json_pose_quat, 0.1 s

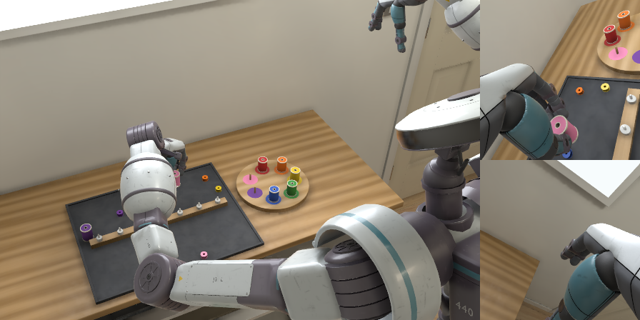R 695 -401 531, 0 0 -100, 99 -14 0, 119, tips 21 -14 152, 30 130 154, 6 130 155. L 866 236 126, -1 1 -100, -66 75 1, 24, tips 22 -36 152, 33 -80 155, 8 -80 154. Camera -356 694 1272, 66 -38 -64, -49 -87 1
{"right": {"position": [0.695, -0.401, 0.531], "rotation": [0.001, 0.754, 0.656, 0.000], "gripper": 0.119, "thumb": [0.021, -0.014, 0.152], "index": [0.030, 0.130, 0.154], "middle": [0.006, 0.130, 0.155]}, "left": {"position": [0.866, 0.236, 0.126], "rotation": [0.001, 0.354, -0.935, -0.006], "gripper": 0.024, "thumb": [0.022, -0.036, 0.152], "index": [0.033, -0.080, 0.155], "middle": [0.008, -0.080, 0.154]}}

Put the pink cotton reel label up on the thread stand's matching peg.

{"left": {"position": [0.857, 0.180, 0.126], "rotation": [-0.001, 0.348, -0.937, -0.003], "gripper": 0.008, "thumb": [0.024, -0.057, 0.146], "index": [0.032, -0.069, 0.151], "middle": [0.008, -0.070, 0.150]}}
